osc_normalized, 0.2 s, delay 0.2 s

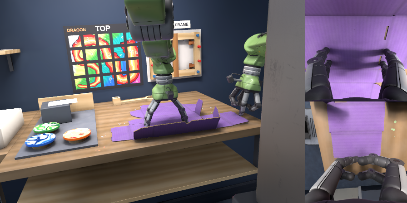R 561 -247 22, 0 23 -97, 100 2 0, 0, tips 0 1 146, 18 11 108, -18 11 108, -18 -11 108. L 582 46 14, 1 0 -100, 1 100 0, 126, tips 19 75 146, 18 -74 147, -18 -74 147, -18 74 147. Base. Camera -223 229 320, 95 -16 -26, -18 -98 -6

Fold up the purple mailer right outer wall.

[-0.001, 0.026, 0.077, 0.229, 0.001, -0.001, 1.00, 0.000, 0.000, 0.000, 0.000, 0.000, 0.000, 0.000, 0.000, 0.000, 0.000, 0.000, 0.000, 0.000, 0.000, 0.000, 0.000, 0.000, 0.000, -0.86, 0.000, 0.000, 0.000, 0.000, 0.000, 0.000, 0.000, 0.000, 0.000, 0.000, 0.000, 0.000, 0.000, 0.000, 0.000]
